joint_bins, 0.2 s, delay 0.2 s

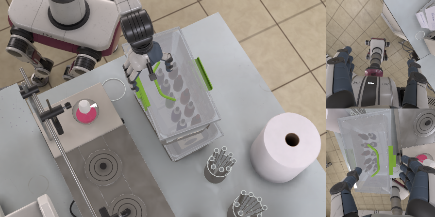R joints 130 2 -63 63 -130 79 -92, 572 -537 413, 21 -6 -98, -78 -61 -13, 93, tips 0 -56 145, 23 55 147, 0 55 147, -23 54 147. L joints 140 6 83 78 139 99 -17, 387 -39 514, 0 0 -100, 0 -100 0, 126, tips 0 76 145, 23 -74 147, 0 -74 147, -23 -74 147. Torso joints 331. Camera 715 -1157 1774, -5 36 -93, 96 28 5

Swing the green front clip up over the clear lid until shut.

135 126 142 139 134 102 141 188 128 128 128 128 128 128 128 128 128 128 128 128 128 128 128 128 128 128 128 255 128 128 128 128 128 128 128 128 128 128 128 128 128
